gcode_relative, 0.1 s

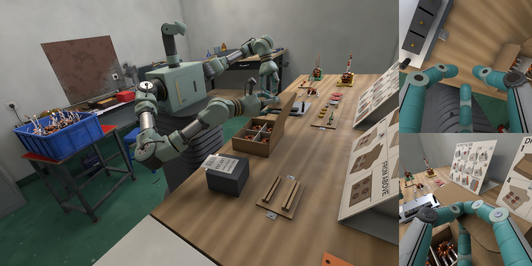R 581 6 210, 47 88 -10, 67 -42 -61, 0, tips 0 -8 146, 6 0 145, -10 4 145. L 435 289 153, 29 -21 -93, 85 -39 35, 25, tips 0 20 147, 18 -10 146, -18 -10 147. Base. Camera 874 -659 472, -67 59 -46, 71 68 -16

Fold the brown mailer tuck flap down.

T1 G91 G1 X-0.3 Y0.0 Z1.3 A0.0 B0.1 C-0.2 S5.7
T2 G91 G1 X0.0 Y0.0 Z0.0 A0.0 B0.0 C0.0 S25.5
